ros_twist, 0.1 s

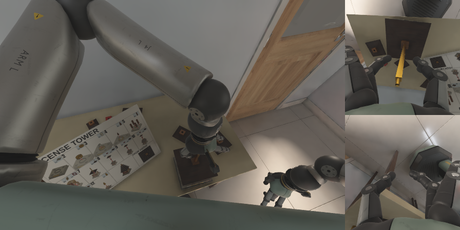R 263 -421 4, 0 1 -100, -96 28 0, 30, tips 0 -25 145, 23 101 131, 0 23 146, -23 100 131. L 316 -72 238, 5 -8 -99, -34 93 -10, 48, tips 0 33 145, 23 -101 131, 0 -33 146, -23 -101 131. Base. Camera 125 4 740, 57 5 -82, 9 -100 0

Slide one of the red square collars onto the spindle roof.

right_twist: {linear: {x: 0.000, y: 0.000, z: 0.000}, angular: {x: 0.00, y: 0.00, z: 0.00}}
right_gripper: {position: 0.029}
right_thumb: {thumb_x: 0.000, thumb_y: 0.000, thumb_z: 0.000}
right_index: {index_x: 0.000, index_y: 0.000, index_z: 0.000}
right_middle: {middle_x: 0.000, middle_y: 0.000, middle_z: 0.000}
right_ring: {ring_x: 0.000, ring_y: 0.000, ring_z: 0.000}
left_twist: {linear: {x: 0.000, y: 0.000, z: 0.000}, angular: {x: 0.00, y: 0.00, z: 0.00}}
left_gripper: {position: 0.050}
left_thumb: {thumb_x: 0.000, thumb_y: 0.000, thumb_z: 0.000}
left_index: {index_x: 0.000, index_y: 0.010, index_z: 0.006}
left_middle: {middle_x: 0.000, middle_y: 0.000, middle_z: 0.000}
left_ring: {ring_x: 0.000, ring_y: -0.006, ring_z: -0.014}
cmd_vel: {linear: {x: 0.000, y: 0.000}, angular: {z: 0.00}}
